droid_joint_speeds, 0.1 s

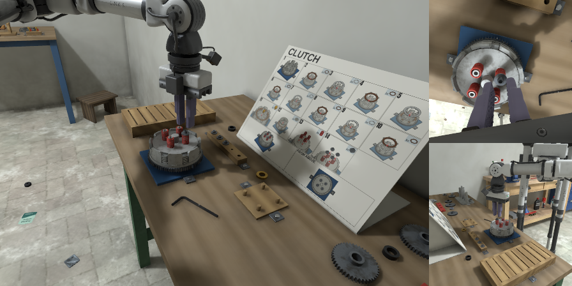R joints -27 100 89 122 -99 -86 -79, 579 -234 123, 0 0 -100, -27 -96 0, 18. Torso joints 621. Base. Camera 71 -459 392, 83 25 -51, 31 -95 5

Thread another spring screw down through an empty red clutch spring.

[0.06, 0.03, -0.02, -0.16, -0.04, -0.04, -0.22, 0.84, 0.000, 0.000, 0.000, 0.00]
